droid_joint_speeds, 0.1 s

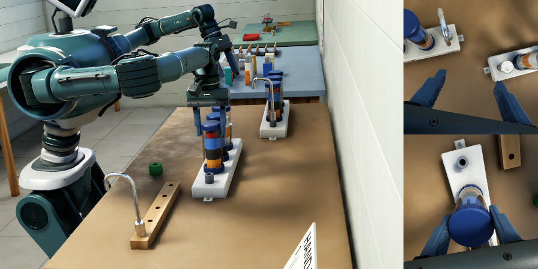R joints 98 25 -94 101 -83 88 165, 429 -56 155, 0 0 -100, -100 -1 0, 55. L joints 121 83 -104 119 -83 78 11, 425 339 237, 37 -18 -91, -43 -90 0, 73. Torso joints 418. Base. Camera 695 -1429 588, -20 93 -30, 98 18 -8

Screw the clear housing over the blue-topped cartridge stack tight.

[-0.01, 0.02, 0.01, 0.02, 0.01, -0.02, 0.04, 0.38, 0.00, 0.00, 0.00, 0.00, 0.00, 0.00, 0.00, 0.33, 0.000, 0.000, 0.000, 0.00]
